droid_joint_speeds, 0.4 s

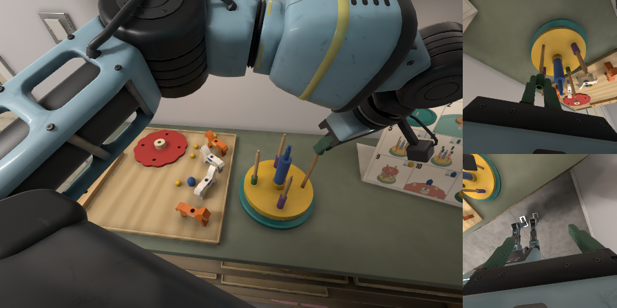R joints 143 55 -69 124 -48 115 -99, 300 -246 364, 0 0 -100, 0 -100 0, 110. L joints 136 -5 -103 73 97 -94 -59, 527 -40 209, 26 27 -93, -72 69 1, 16. Torso joints 429. Base. Head 23 46. Camera 176 31 489, 64 27 -72, 39 -92 0

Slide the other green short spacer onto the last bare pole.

[0.00, 0.00, 0.00, 0.00, 0.00, 0.00, 0.00, 0.00, -0.03, 0.02, -0.02, 0.06, -0.05, 0.05, 0.05, 0.93, 0.000, 0.000, 0.000, 0.000, 0.00, 0.00]
